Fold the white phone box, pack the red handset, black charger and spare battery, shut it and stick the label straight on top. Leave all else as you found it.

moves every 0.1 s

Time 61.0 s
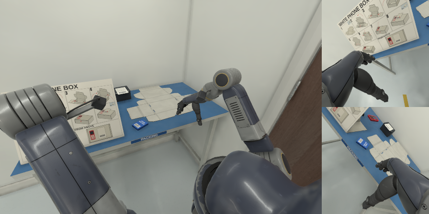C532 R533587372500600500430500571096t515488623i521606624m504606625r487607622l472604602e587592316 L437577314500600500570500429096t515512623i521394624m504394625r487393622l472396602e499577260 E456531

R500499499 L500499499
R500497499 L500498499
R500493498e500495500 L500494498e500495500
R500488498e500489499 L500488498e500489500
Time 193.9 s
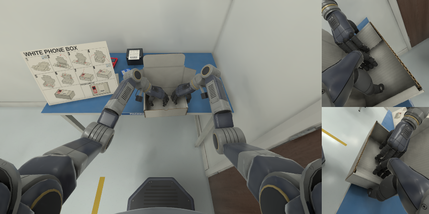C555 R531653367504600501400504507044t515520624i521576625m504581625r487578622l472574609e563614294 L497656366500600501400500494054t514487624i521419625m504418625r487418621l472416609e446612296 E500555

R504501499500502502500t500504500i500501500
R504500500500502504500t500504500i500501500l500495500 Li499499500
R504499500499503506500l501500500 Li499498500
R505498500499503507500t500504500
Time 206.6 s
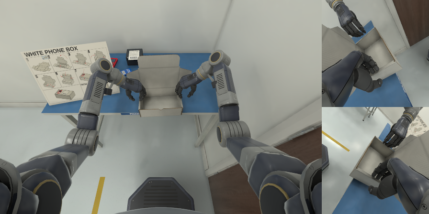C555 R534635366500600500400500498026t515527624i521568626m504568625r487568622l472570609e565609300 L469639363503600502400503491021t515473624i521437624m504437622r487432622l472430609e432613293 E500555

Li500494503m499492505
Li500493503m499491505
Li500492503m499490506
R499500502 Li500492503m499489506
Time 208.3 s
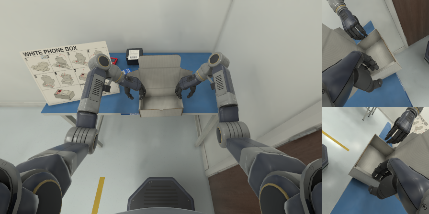C555 R533637365499600500400499498026t515527624i521567625m503567625r487568622l472570609e565610298 L468634361500600500400500491030t515474624i521432625m503426628r487432622l472430609e432612292 E500555

R501516498m501501501 Li500501500m501507497
R502520498
R502521498
Ri499503501m500504503
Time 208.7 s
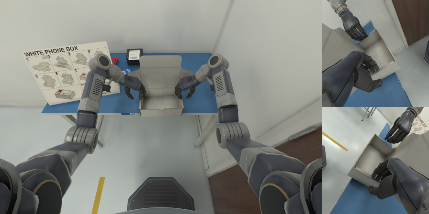C555 R533639367497600502400497498022t515527624i522564624m504564623r487568622l472570609e566610299 L468634362500600500400500491026t515474624i521432625m504432626r487432622l472430609e433612294 E500555

Ri499504502m500506504
Ri499505502m500507505
Ri499506502m500508505
Ri499507502m501509505
Ri499507503m501509506
Ri499508503m501510506 L502500502
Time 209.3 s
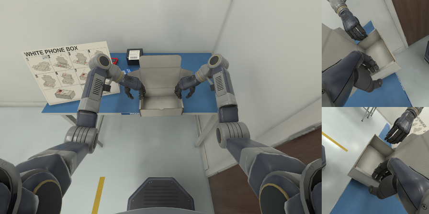C555 R533639367497600502400497498023t515527624i521565624m504564623r487568622l472570609e565610299 L468634362500600500400500491026t515474624i521432625m504433625r487432622l472430609e433612294 E500555

Ri500504501m500511507
Ri500498499m499515509 L502500501
Ri501496499m499517510
Rm499518510
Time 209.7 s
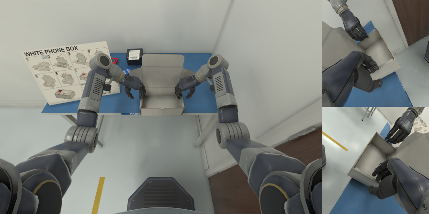C555 R533639367498600502400498498023t515527624i521570626m505561621r487568622l472570609e565610298 L469634362500600500400500491026t515474624i521433625m504433625r487432622l472430609e433611294 E500555

Rm499520510
R504511497
R505503497
R505496496m499519508
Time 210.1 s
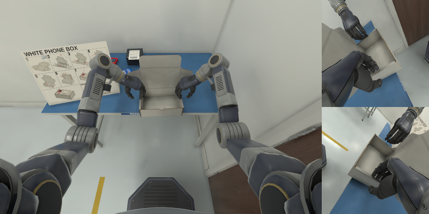C555 R534638366498600501400498498026t515527624i521568626m504567626r487568622l472570609e566610298 L469634362500600500400500491026t515474624i521433625m504433625r487432622l472430609e433611294 E500555

R504490496m499516505
R502490497m499511502
R500492498500501499500m500494498
Rm501488496
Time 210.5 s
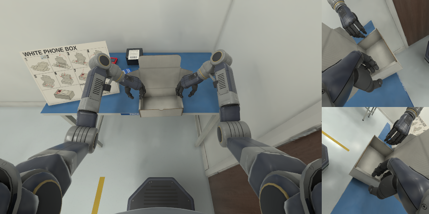C555 R535634365500600500400500499033t515527624i521568626m503581630r487568622l472570609e566609298 L469634361500600500400500491026t515474624i521433625m504433625r487432622l472430609e432611293 E500555

Rm501487495
hold
Rm500496498
hold
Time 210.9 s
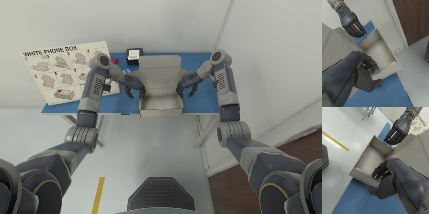C555 R535634365500600500400500499026t515527624i521568626m504568625r487568622l472570609e566609298 L469634361500600500400500491026t515474624i521433625m504433625r487432622l472430609e432612293 E500555

R501500497
hold
hold
R500499499
hold
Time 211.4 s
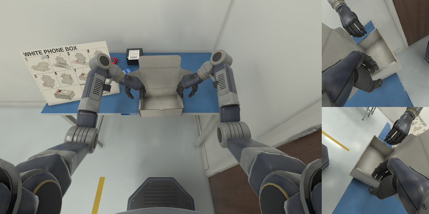C555 R535634364500600500400500499026t515527624i521568626m504567625r487568622l472570609e566609298 L469634361500600500400500491026t515474624i521433625m504433625r487432622l472430609e432612293 E500555

R497500499500499500500t500499500m500501500l500501500 L503500499t500501500i500499500m500499500r500499500l500499500
R488503498500497500500 L511502499500502500500
R482508498500496500500 L515507498500504500500
R488517498 L510517498
